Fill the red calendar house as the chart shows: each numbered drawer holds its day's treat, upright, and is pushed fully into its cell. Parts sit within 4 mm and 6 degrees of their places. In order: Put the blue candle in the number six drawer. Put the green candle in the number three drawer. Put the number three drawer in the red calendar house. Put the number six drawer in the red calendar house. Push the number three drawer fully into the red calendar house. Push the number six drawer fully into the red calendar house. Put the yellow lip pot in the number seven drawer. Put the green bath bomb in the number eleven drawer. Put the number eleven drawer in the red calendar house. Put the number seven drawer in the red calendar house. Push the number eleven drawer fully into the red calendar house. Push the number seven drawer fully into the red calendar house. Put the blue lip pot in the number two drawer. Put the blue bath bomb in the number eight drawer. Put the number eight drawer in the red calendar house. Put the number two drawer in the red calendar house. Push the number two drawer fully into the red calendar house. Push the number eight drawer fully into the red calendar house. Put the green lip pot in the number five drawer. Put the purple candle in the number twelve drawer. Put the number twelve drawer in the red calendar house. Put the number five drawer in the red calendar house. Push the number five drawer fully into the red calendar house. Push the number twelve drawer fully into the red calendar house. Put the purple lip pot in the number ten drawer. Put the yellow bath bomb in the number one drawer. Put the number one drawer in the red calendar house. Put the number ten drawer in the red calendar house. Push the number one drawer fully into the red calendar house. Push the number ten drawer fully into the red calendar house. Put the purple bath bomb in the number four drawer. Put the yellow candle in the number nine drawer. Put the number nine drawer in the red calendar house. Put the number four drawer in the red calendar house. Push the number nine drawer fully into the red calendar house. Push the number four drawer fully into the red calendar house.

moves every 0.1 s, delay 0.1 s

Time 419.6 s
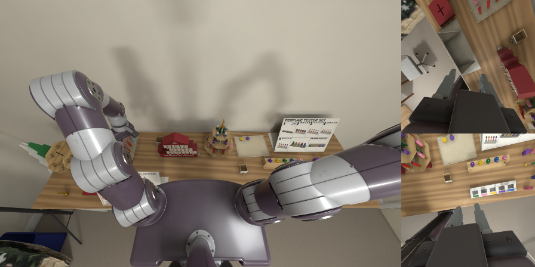C557 R622655295500596526600500500030e581543271 L404661335486597480558525578057e433551308 E500557

L473539470490474505500
L474539470490474504500
L474539470490475504500
L478536475491479504500
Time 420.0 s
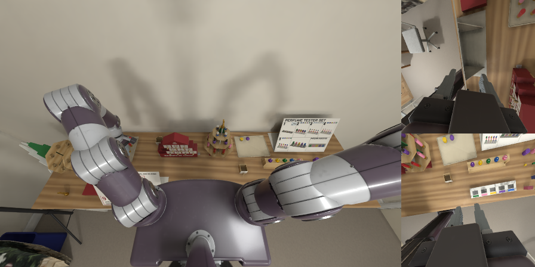C557 R622655295500596526600500500030e581543271 L393678322492592461524539589057e419566315 E500557

L483530480493483503500
L491517488497490502500
hold
L501500498500500501500
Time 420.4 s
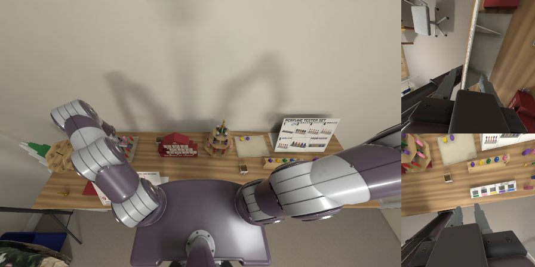C557 R623654295500596526600500500030e582543271 L386690314501587451501549587057e410580317 E500557

hold
hold
hold
hold
